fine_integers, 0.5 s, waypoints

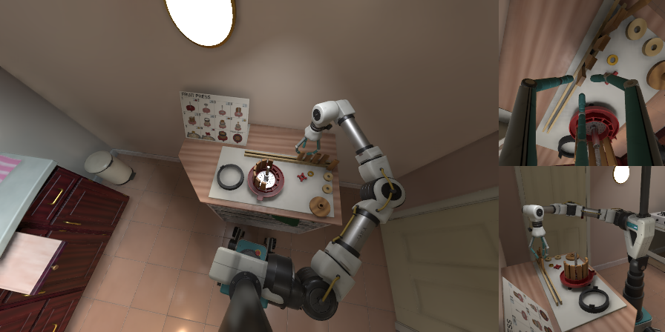R 659 -142 150, 0 0 -100, -99 -12 0, 41, tips 0 -27 199, 23 13 200, -23 14 199. Base. Camera 104 11 945, 43 13 -90, 28 -96 0
65923,-14180,14978,-23456,20872,-36,4083,0,-2656,19920,2342,1339,19950,-2316,1370,19924,0,0,0

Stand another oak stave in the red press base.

65914,-14238,12425,-23365,20923,79,1485,0,-1269,19921,1116,612,19951,-1095,646,19925,-2,-11,1
